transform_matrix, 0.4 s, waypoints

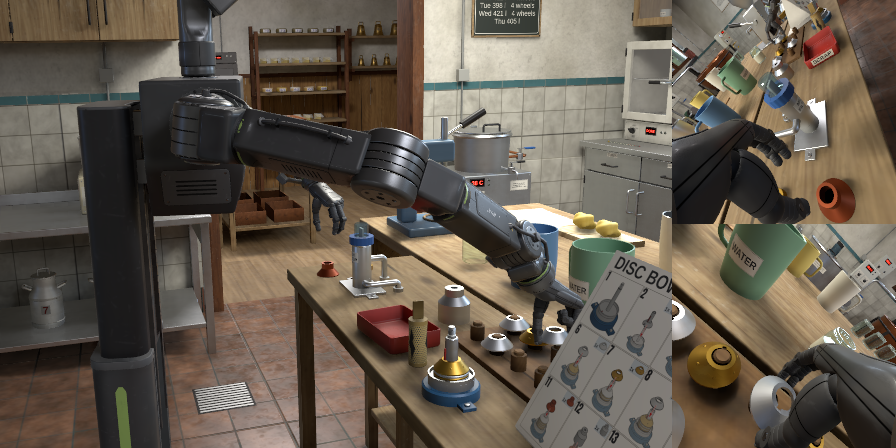R 657 -217 65, 0 0 -100, 98 19 0, 53, tips 12 5 105, 20 71 106, 5 71 105, -8 34 51, -18 33 46. L 320 423 121, 0 0 -100, -71 71 0, 44, tips 13 -11 105, 20 -68 106, 5 -68 105, -9 -34 56, -18 -33 50. Base. Camera 157 -1349 546, 10 97 -23, 99 -11 -2
right matrix: -0.193 0.981 0.002 0.657 0.981 0.193 -0.003 -0.217 -0.003 0.002 -1.000 0.065; gripper: 0.053; thumb: 0.012 0.005 0.105; index: 0.020 0.071 0.106; middle: 0.005 0.071 0.105; ring: -0.008 0.034 0.051; little: -0.018 0.033 0.046
left matrix: -0.706 -0.709 0.003 0.320 -0.709 0.706 -0.002 0.423 -0.001 -0.003 -1.000 0.121; gripper: 0.044; thumb: 0.013 -0.011 0.105; index: 0.020 -0.068 0.106; middle: 0.005 -0.068 0.105; ring: -0.009 -0.034 0.056; little: -0.018 -0.033 0.050
base: 0.000 0.000 0.000

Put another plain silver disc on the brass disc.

right matrix: -0.261 0.965 0.003 0.567 0.965 0.261 0.001 -0.244 0.000 0.003 -1.000 0.116; gripper: 0.039; thumb: 0.012 0.014 0.105; index: 0.019 0.067 0.105; middle: 0.005 0.067 0.104; ring: -0.008 0.034 0.049; little: -0.018 0.033 0.044
left matrix: -0.706 -0.709 0.003 0.320 -0.709 0.706 -0.001 0.422 -0.001 -0.003 -1.000 0.122; gripper: 0.045; little: -0.018 -0.033 0.051
